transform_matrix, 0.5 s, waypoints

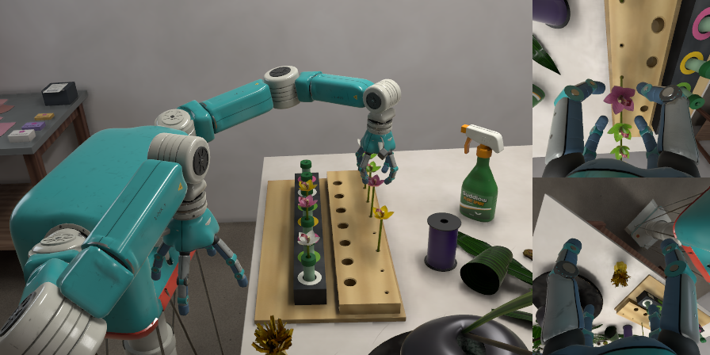R 271 -261 310, 0 0 -100, 0 100 0, 126, tips 0 -73 123, 72 0 123, 0 72 123, -72 0 123. L 530 351 176, -6 4 -100, -59 -81 0, 60, tips 0 37 123, 37 0 123, 0 -37 123, -38 0 123. Base. Camera 562 -931 869, -21 85 -47, 98 20 -7
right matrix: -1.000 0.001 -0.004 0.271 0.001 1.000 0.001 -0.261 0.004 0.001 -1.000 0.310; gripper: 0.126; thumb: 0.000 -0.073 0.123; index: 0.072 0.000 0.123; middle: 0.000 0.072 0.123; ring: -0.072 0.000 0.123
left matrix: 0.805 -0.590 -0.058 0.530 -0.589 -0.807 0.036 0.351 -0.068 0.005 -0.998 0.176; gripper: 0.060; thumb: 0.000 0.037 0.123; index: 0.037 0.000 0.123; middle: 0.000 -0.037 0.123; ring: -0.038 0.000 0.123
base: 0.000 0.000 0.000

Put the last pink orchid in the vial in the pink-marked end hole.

right matrix: -1.000 0.001 -0.003 0.271 0.001 1.000 0.001 -0.261 0.003 0.001 -1.000 0.310
left matrix: 0.806 -0.589 -0.057 0.527 -0.587 -0.808 0.037 0.354 -0.068 0.004 -0.998 0.125; gripper: 0.042; thumb: 0.000 0.025 0.123; index: 0.028 0.000 0.123; middle: 0.000 -0.029 0.123; ring: -0.028 0.000 0.123
